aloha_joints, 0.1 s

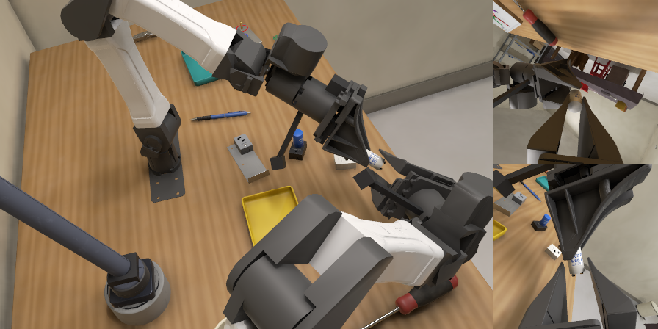R joints 26 36 102 -19 30 100, 431 68 122, 1 97 -25, 59 19 78, 36. L joints 25 -8 134 -10 78 15, 412 82 128, 71 -57 -43, 47 82 -32, 20. Camera 206 -415 714, 2 68 -73, 97 -18 -14
[0.441, -0.144, 2.344, -0.177, 1.359, 0.257, 0.27, 0.451, 0.635, 1.774, -0.324, 0.521, 1.745, 0.48]

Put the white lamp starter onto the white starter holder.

[0.445, -0.144, 2.290, -0.066, 1.380, 0.260, 0.23, 0.445, 0.601, 1.808, -0.297, 0.564, 1.718, 0.48]
